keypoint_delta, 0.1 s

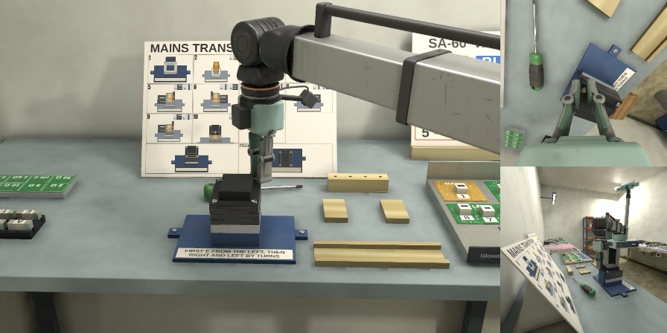R 12 401 863, 0 100 0, 46 0 -89, 12. Base. Camera 505, -1 41 91, 100 2 0

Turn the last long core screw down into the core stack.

R496500505474500488524500510 B500500500
